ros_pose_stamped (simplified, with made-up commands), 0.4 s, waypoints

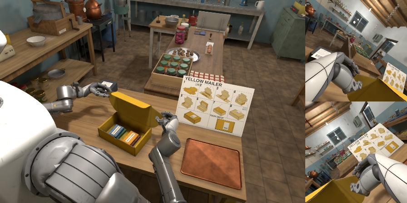R 631 -135 198, 38 86 -34, 92 -40 0, 23, tips 15 31 134, 25 69 135, 6 69 135, -11 70 131. L 628 217 199, 39 -86 -34, -91 -41 0, 22, tips 15 -32 134, 25 -69 135, 6 -70 135, -11 -69 132. Base. Camera -33 -444 885, 68 37 -63, 51 -86 5
right_pose: {position: {x: 0.6305, y: -0.1346, z: 0.1981}, orientation: {x: -0.685, y: -0.449, z: -0.480, w: 0.313}}
right_gripper: {position: 0.0226}
right_thumb: {thumb_x: 0.0153, thumb_y: 0.0305, thumb_z: 0.1337}
right_index: {index_x: 0.0248, index_y: 0.0694, index_z: 0.1354}
right_middle: {middle_x: 0.0064, middle_y: 0.0692, middle_z: 0.1351}
right_ring: {ring_x: -0.0112, ring_y: 0.0699, ring_z: 0.1315}
left_pose: {position: {x: 0.6280, y: 0.2168, z: 0.1991}, orientation: {x: 0.687, y: -0.444, z: 0.484, w: 0.311}}
left_gripper: {position: 0.0217}
left_thumb: {thumb_x: 0.0155, thumb_y: -0.0319, thumb_z: 0.1341}
left_index: {index_x: 0.0246, index_y: -0.0694, index_z: 0.1354}
left_middle: {middle_x: 0.0065, middle_y: -0.0701, middle_z: 0.1350}
left_ring: {ring_x: -0.0113, ring_y: -0.0693, ring_z: 0.1317}
base: {forward: 0.0000, left: 0.0000, turn_left: 0.000}

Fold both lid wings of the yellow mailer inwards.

right_pose: {position: {x: 0.6315, y: -0.1197, z: 0.1983}, orientation: {x: -0.685, y: -0.449, z: -0.480, w: 0.313}}
right_gripper: {position: 0.0098}
right_thumb: {thumb_x: 0.0164, thumb_y: 0.0368, thumb_z: 0.1345}
right_index: {index_x: 0.0249, index_y: 0.0615, index_z: 0.1355}
right_middle: {middle_x: 0.0064, middle_y: 0.0613, middle_z: 0.1352}
right_ring: {ring_x: -0.0112, ring_y: 0.0609, ring_z: 0.1315}
left_pose: {position: {x: 0.6288, y: 0.2022, z: 0.2001}, orientation: {x: 0.687, y: -0.444, z: 0.484, w: 0.311}}
left_gripper: {position: 0.0104}
left_thumb: {thumb_x: 0.0166, thumb_y: -0.0358, thumb_z: 0.1340}
left_index: {index_x: 0.0246, index_y: -0.0615, index_z: 0.1355}
left_middle: {middle_x: 0.0065, middle_y: -0.0637, middle_z: 0.1350}
left_ring: {ring_x: -0.0113, ring_y: -0.0600, ring_z: 0.1309}
base: {forward: 0.0003, left: 0.0003, turn_left: 0.000}
